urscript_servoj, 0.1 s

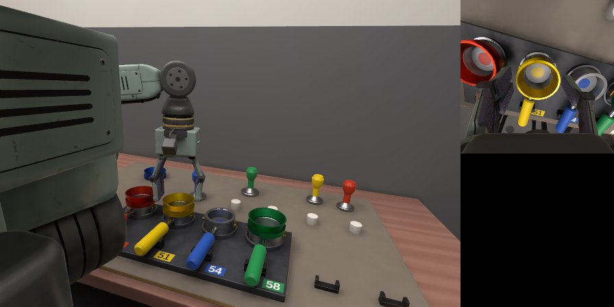R joints -75 102 67 134 65 97 101, 537 27 93, 0 0 -100, 27 -96 0, 76. Torso joints 569. Base. Camera 78 -225 336, 92 27 -27, 30 -95 6
servoj([-1.3133, 1.7860, 1.1678, 2.3374, 1.1353, 1.6972, 1.7698])
rq_move(93)
set_torso([0.569])
set_base([0.000, 0.000, 0.0000])

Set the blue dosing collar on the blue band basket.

servoj([-1.3175, 1.7807, 1.1723, 2.2481, 1.1535, 1.7353, 1.8574])
rq_move(76)
set_base([0.000, 0.000, 0.0001])
